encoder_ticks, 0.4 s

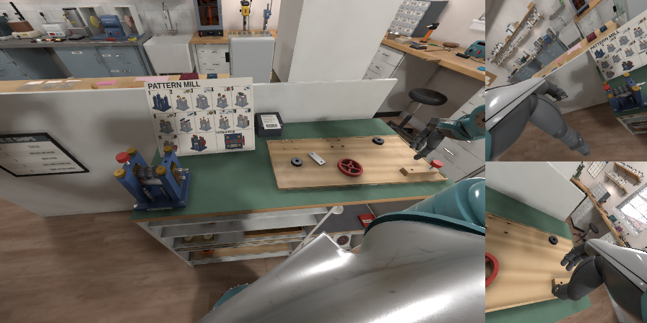R joints 99 130 -95 99 66 -57 40, 175 -740 1002, 0 1 -100, 45 -89 -1, 42, tips 15 19 124, 24 76 125, 7 75 125. L joints 121 47 -57 109 89 -115 59, 413 230 1322, 0 0 -100, -100 0 0, 96, tips 15 12 123, 21 -106 124, 4 -106 125. Torso joints 325. Base. Head -30 48. Camera 130 -40 1379, 58 -33 -74, -50 -87 0
3172,3525,964,3178,2795,1401,2504,42,15,19,124,24,76,125,7,75,125,3420,2587,1402,3288,3063,737,2719,96,15,12,123,21,-106,124,4,-106,125,325,0,0,2048,1707,2593

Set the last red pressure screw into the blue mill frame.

3170,3493,953,3082,2785,1411,2523,42,15,18,124,24,76,125,7,75,125,3423,2585,1403,3284,3063,735,2718,96,15,12,123,21,-106,124,4,-106,125,324,0,0,2048,1707,2593
